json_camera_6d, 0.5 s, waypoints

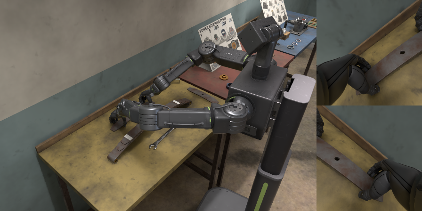R -73 -4 1669, -7 84 54, -77 -39 51, 50, tips 13 8 105, 17 69 105, 4 70 105, -11 71 102, -23 72 92. L -202 90 1549, 6 73 68, 77 40 -51, 50, tips 13 -8 105, 17 -72 106, 3 -70 106, -11 -71 103, -23 -72 92. Base. Camera 1038, 1 -79 -61
{"right": {"position": [-0.073, -0.004, 1.669], "rotation": [-0.638, 0.381, -0.669, -0.767, -0.394, 0.507], "gripper": 0.050, "thumb": [0.013, 0.008, 0.105], "index": [0.017, 0.069, 0.105], "middle": [0.004, 0.070, 0.105], "ring": [-0.011, 0.071, 0.102], "little": [-0.023, 0.072, 0.092]}, "left": {"position": [-0.202, 0.090, 1.549], "rotation": [0.640, -0.550, 0.537, 0.766, 0.398, -0.506], "gripper": 0.050, "thumb": [0.013, -0.008, 0.105], "index": [0.017, -0.072, 0.106], "middle": [0.003, -0.070, 0.106], "ring": [-0.011, -0.071, 0.103], "little": [-0.023, -0.072, 0.092]}, "base": [0.000, 0.000, 0.000]}

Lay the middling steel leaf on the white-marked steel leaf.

{"right": {"position": [-0.073, 0.000, 1.672], "rotation": [-0.638, 0.380, -0.670, -0.767, -0.396, 0.505], "gripper": 0.028, "thumb": [0.013, 0.015, 0.104], "index": [0.017, 0.064, 0.105], "middle": [0.004, 0.065, 0.104], "ring": [-0.011, 0.061, 0.102], "little": [-0.023, 0.062, 0.092]}, "left": {"position": [-0.201, 0.093, 1.551], "rotation": [0.641, -0.549, 0.537, 0.765, 0.398, -0.506], "gripper": 0.042, "thumb": [0.013, -0.010, 0.105], "index": [0.017, -0.065, 0.106], "middle": [0.003, -0.067, 0.106], "ring": [-0.011, -0.067, 0.103], "little": [-0.023, -0.064, 0.092]}, "base": [0.000, 0.000, 0.000]}
